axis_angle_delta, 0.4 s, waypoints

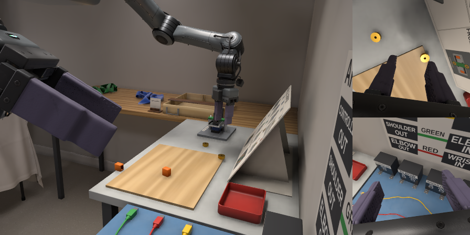R 374 -435 1178, 79 27 -55, 38 -92 9, 94. L 452 345 966, 0 0 -100, 70 -71 0, 47. Base. Camera 506 -677 1263, -22 94 -28, 97 23 3

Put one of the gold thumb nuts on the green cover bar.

right position: 0.0 0.0 -0.1
left position: 0.7 -5.5 -5.4; rotation: 0.00 0.00 1.00 15.5
base: 0.0 0.0 0.0
